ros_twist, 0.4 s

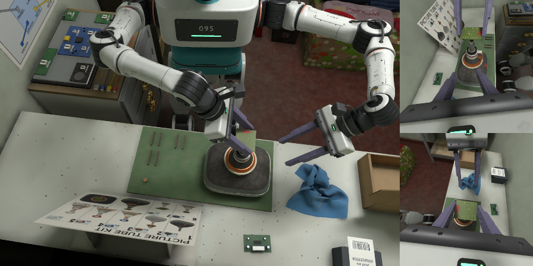R 530 122 303, 7 58 -81, 99 -11 0, 65. L 542 245 251, 12 -67 -73, -98 -18 0, 60. Base. Camera 866 11 1017, -44 -3 -90, -3 100 -1

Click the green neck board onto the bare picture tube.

right_twist: {linear: {x: 0.000, y: 0.003, z: -0.017}, angular: {x: 0.00, y: 0.00, z: 0.00}}
right_gripper: {position: 0.055}
left_twist: {linear: {x: 0.000, y: 0.000, z: 0.000}, angular: {x: 0.00, y: 0.00, z: 0.00}}
left_gripper: {position: 0.060}
cmd_vel: {linear: {x: 0.000, y: 0.000}, angular: {z: 0.000}}
